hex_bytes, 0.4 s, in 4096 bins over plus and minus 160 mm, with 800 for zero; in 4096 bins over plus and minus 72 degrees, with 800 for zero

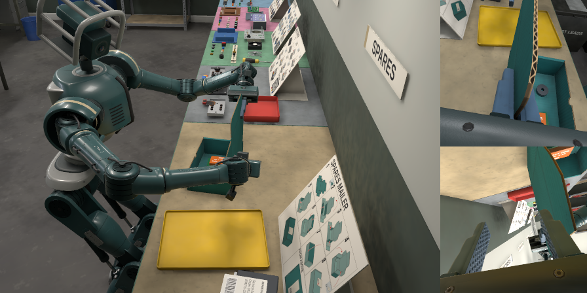R 79 754 1073, 18 47 87, -98 0 20, 60. L 71 715 1331, -16 47 -87, -98 5 21, 3. Base. Camera 944, 0 54 84, 100 0 0

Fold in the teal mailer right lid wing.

8008008008008008007497FF7C28087EA8007D3FF5800800800
